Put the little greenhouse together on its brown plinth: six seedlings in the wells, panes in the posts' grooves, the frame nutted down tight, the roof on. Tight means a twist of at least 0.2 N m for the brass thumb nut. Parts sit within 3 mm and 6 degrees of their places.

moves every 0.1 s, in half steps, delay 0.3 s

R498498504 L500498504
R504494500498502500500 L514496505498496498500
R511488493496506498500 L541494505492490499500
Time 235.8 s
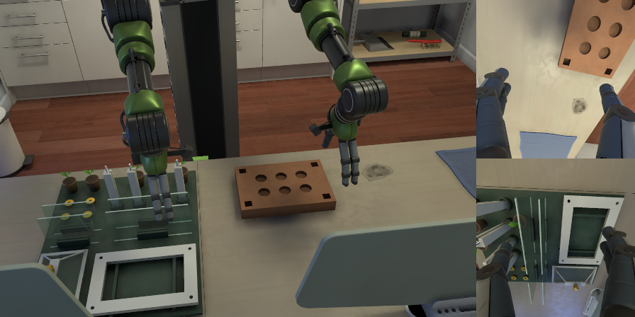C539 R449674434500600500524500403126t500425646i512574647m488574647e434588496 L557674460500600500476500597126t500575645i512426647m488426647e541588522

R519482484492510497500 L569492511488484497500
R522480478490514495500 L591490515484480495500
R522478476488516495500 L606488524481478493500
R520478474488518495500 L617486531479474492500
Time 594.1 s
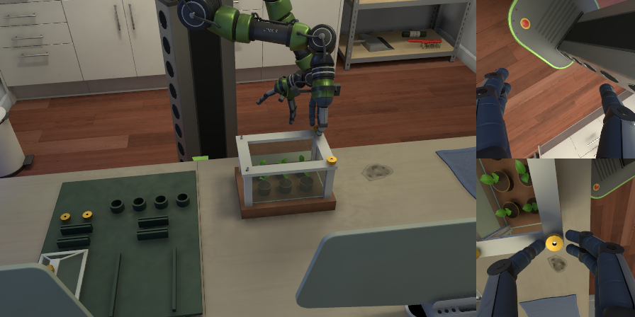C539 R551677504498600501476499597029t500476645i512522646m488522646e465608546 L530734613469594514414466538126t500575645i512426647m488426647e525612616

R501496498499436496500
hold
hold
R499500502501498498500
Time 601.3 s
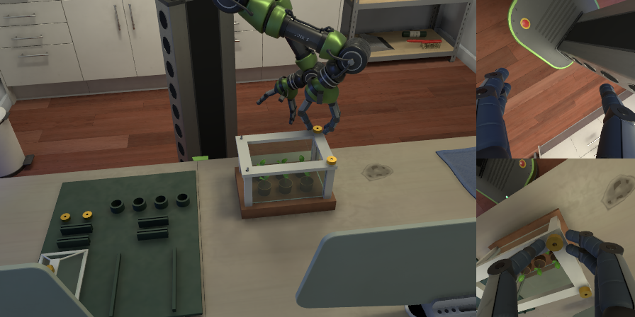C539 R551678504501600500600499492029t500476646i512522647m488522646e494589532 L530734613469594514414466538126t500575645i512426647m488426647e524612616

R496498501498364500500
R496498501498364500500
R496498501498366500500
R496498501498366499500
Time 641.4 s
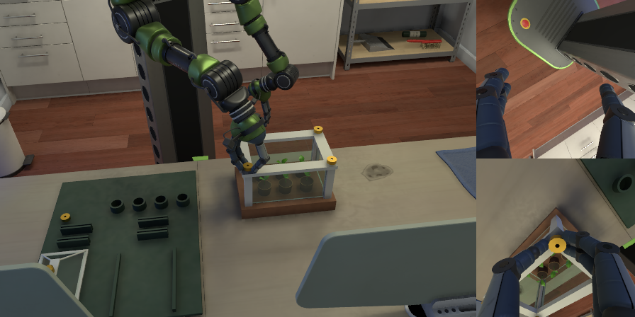C539 R501678463500600500414500551020t500481645i512518646m488518646e428609535 L505734610469594514414466538126t500575645i512426647m488426647e499612612

R500498500501366498500t500497500i500502500m500502500
R502496500501360498500
R502496500501358498500i500501500
R500496500502360500500t500499500
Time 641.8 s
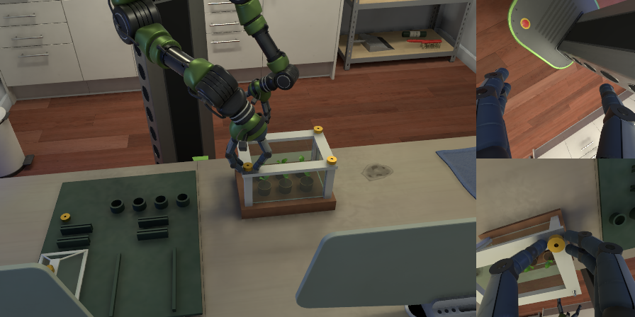C539 R501678463499600500401499490026t500478645i512521646m488521646e430607528 L505734610469594514414466538126t500575645i512426647m488426647e499612612

R500496500502360500500
R499496502502360501500i500501500
R499496502502358501500
R499496502502358501500
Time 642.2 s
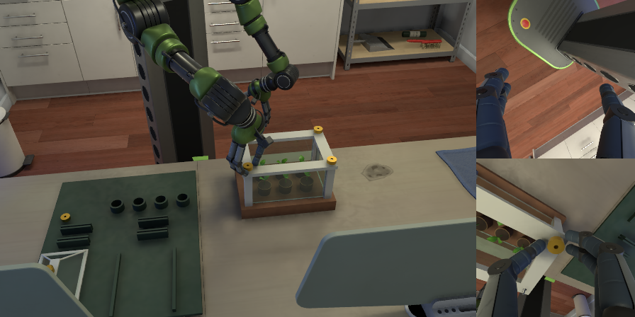C539 R501678463500600499441499420028t500477645i512522646m488522646e439601516 L505734609469594514414466538126t500575645i512426647m488426647e499612612

R499496502500358502500
R497496503501360504500
R497498505499360504500
R497496503499358504500
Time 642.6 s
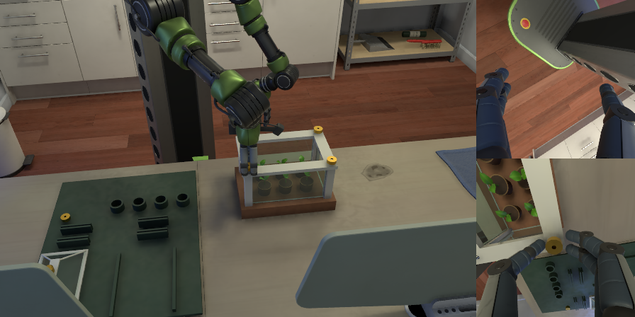C539 R501678463502600499520499402029t500476645i512523646m488522646e451591507 L505734609469594514414466538126t500575645i512426647m488426647e499612612

R497498503499358502500
R498496500499358502500
R496498501499358502500
R496498501499358502500
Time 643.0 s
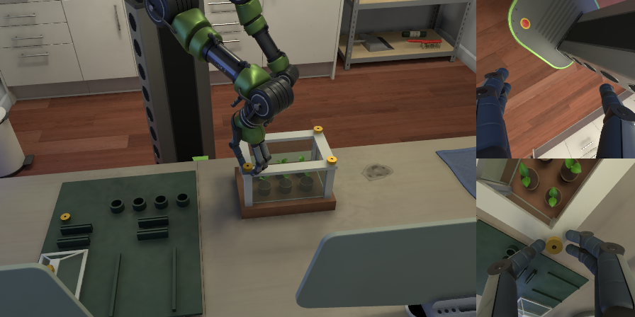C539 R501678463501600500586499448029t500476645i512523646m488522646e457588509 L505734609469594514414466538126t500575645i512426647m488426647e499612612

R496498501499358502500
R496498501496360501500
R499498502496360501500
R497498503498360500500
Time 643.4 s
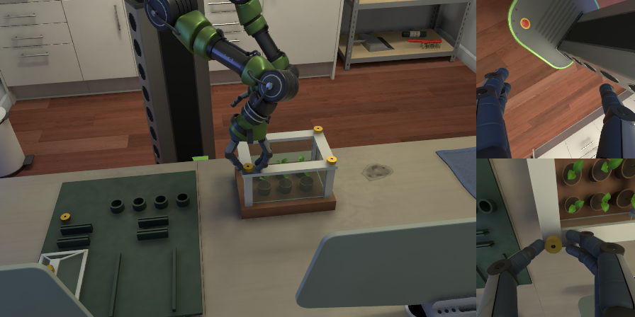C539 R501678463501600501596499529030t500476645i512523646m488522646e453596519 L505734610469594514414466538126t500575645i512426647m488426647e499612612

R497498503498358500500
R496498501498358499500
R496498501498360499500
R498498499497366497500
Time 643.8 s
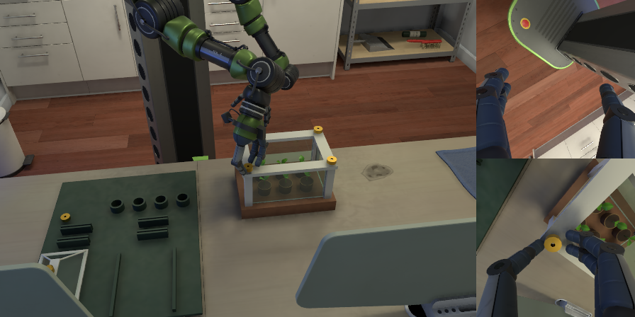C539 R501678463499600502543499590030t500476645i512523646m488522646e441605529 L505734610469594514414466538126t500575645i512426647m488426647e499612612

R498498499497374497500
R500498498497398497500
R500498498497436497500
hold
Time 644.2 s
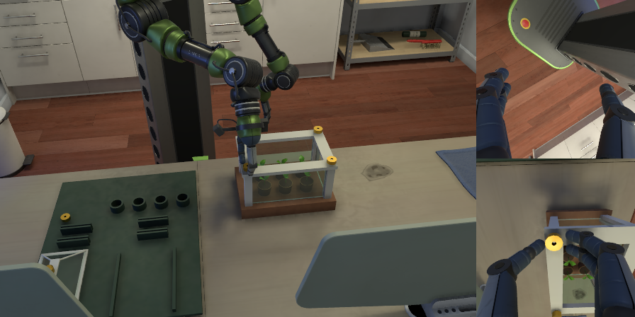C539 R501678463499600501465499594029t500476645i512523646m488522646e431609535 L505734610469594514414466538126t500575645i512426647m488426647e499612612

hold
hold
hold
hold
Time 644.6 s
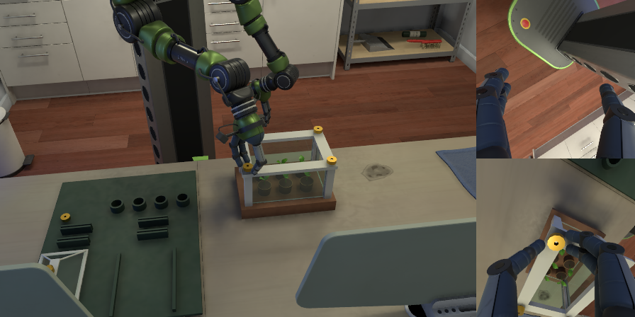C539 R501678463500600499440500580029t500476645i512523646m488522646e428609536 L505734609469594514414466538126t500575645i512426647m488426647e499612612

hold
hold
R497498503502500500500
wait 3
R496500501500502500500t500503500i500497500m500498500
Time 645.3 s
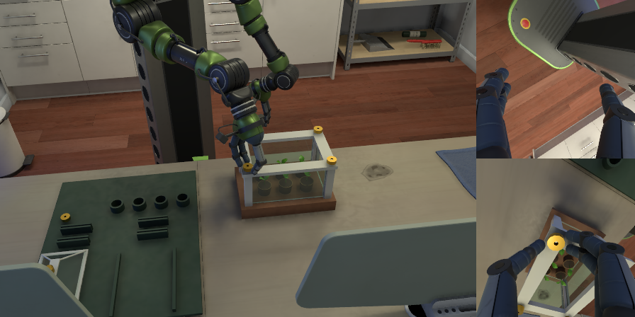C539 R501678463500600500440500580029t500476645i512523646m488522646e428609536 L505734609469594514414466538126t500575645i512426647m488426647e499612612

R494502499500504500500t500511500i500489500m500490500
R494502499500508500500t500503500i500498500m500498500
R496500499500518500500i500498500m500498500
R498500500500550500500t500502500i500499500m500499500
R499498502500584500500t500507498i500495499m500496499
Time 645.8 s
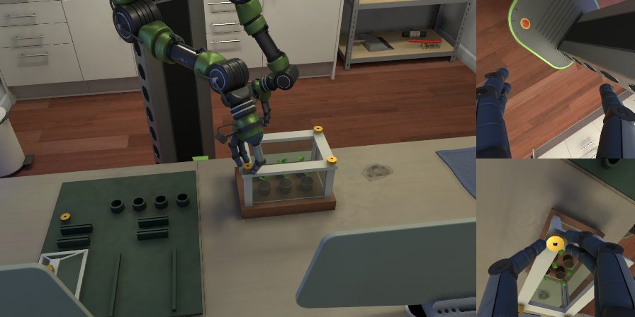C539 R500678463500600500441500581019t500481646i512518647m488518646e428610536 L505734610469594514414466538126t500575645i512426647m488426647e499612612

R500498502498612500500t500511497i500492498m500493498
R500498502498626500500t500512495i500491497m500492497
R500498500498632500500t500511496
R500496500498634500500m500493498
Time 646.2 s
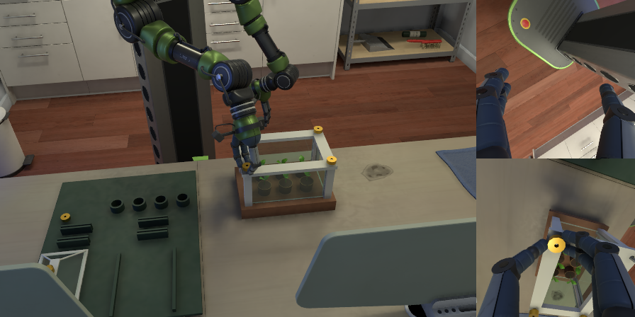C539 R500678463500600501470499595017t500482645i512517647m488517646e431609535 L505734609469594514414466538126t500575645i512426647m488426647e499612612

R500496500499634502500
R500496500499634502500
R500496500500634502500
R500496500500634502500
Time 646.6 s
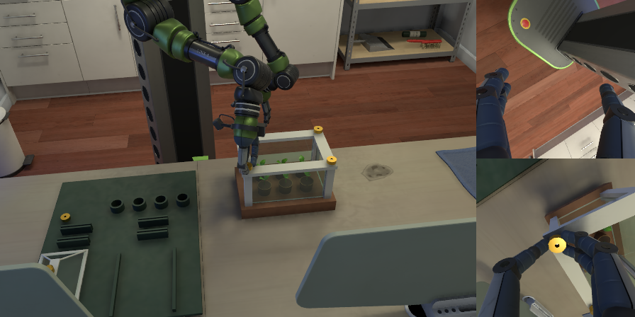C539 R500678463501600500545499589015t500484645i512516646m488516646e441604529 L505734609469594514414466538126t500575645i512426647m488426647e499612612

R500496500502634501500
R499496502502634501500
R499496502502634501500
R499496502502634500500
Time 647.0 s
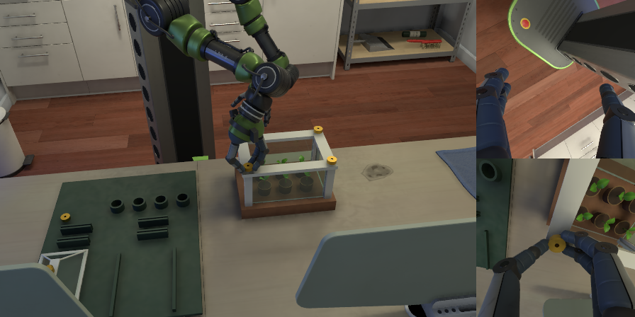C539 R500678463501600499595500531015t500483645i512516646m488515646e453596519 L505734610469594514414466538126t500575645i512426647m488426647e499612612

R499496502502636500500
R499496502502636500500
R499496502504636499500
R499496502503634497500
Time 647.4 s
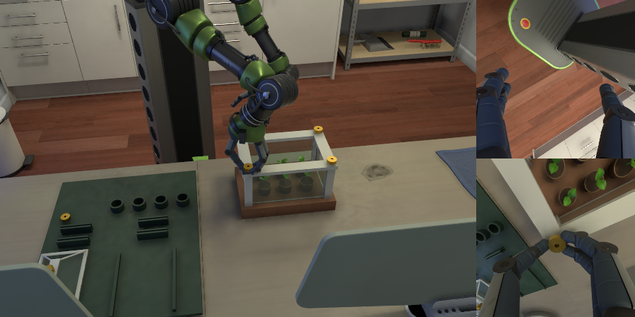C539 R500678463500600499589499454015t500483645i512516646m488515646e457588509 L505734609469594514414466538126t500575645i512426647m488426647e499612612

R498496500501634498500
R498496500501634498500
R498496500501636496500
R498496500501636496500
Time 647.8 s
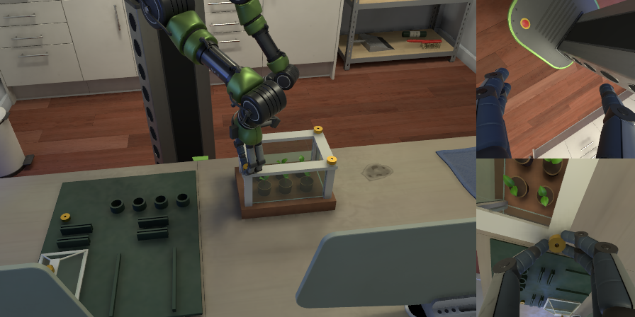C539 R500678463499600499530499405015t500483645i512516646m488515646e451591507 L505734610469594514414466538126t500575645i512426647m488426647e499612612

R499496502499636496500
R499496502499634496500
R499496502499636496500
R499496502499636496500
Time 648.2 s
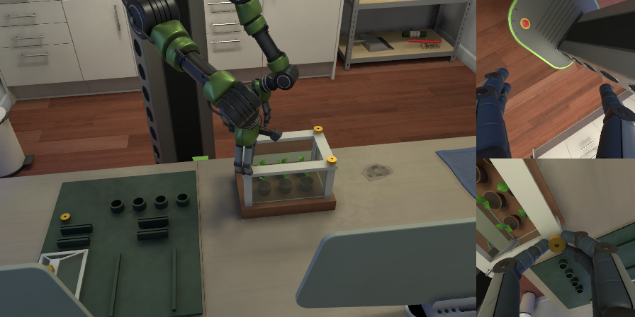C539 R500678463498600500453499412015t500483645i512516646m488515646e440600515 L505734610469594514414466538126t500575645i512426647m488426647e499612612

R499496502499636496500
R500496502497634497500
R500496502497630497500
R500496502495624497500
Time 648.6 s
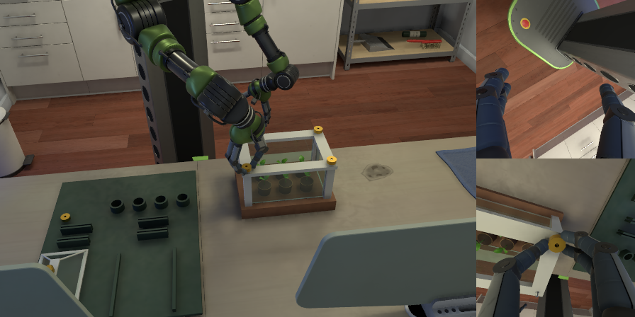C539 R500678463498600501404498472015t500483645i512516646m488515646e431607526 L505734609469594514414466538126t500575645i512426647m488426647e499612612

R500496502495598495500
R502494501495560495500
R500496502497526497500
hold
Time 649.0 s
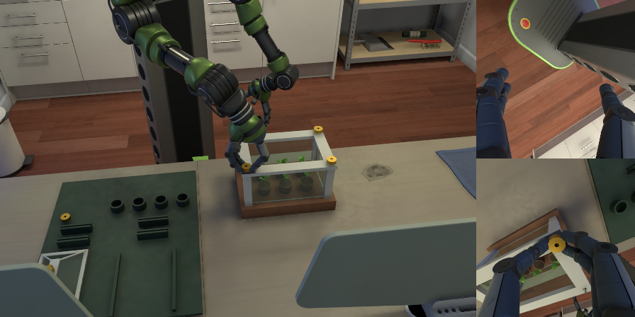C539 R500678463498600501411498545015t500483645i512516646m488515646e427609534 L505734609469594514414466538126t500575645i512426647m488426647e499612612

R500496500
hold
hold
hold
